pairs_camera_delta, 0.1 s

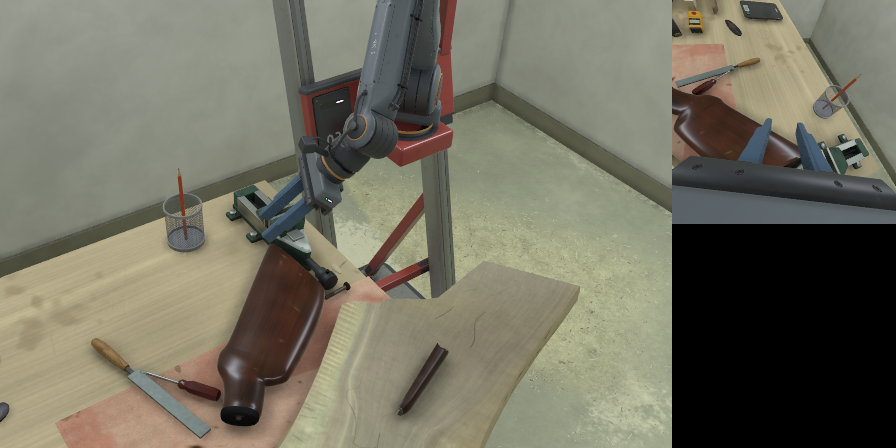R -128 0 1529, -69 58 43, -16 -71 69, 45. Camera 1141, 4 -77 -63

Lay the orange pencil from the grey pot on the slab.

position x=-41 y=-30 z=+28 rotation rx=-2.4 ry=+1.5 rz=+9.1
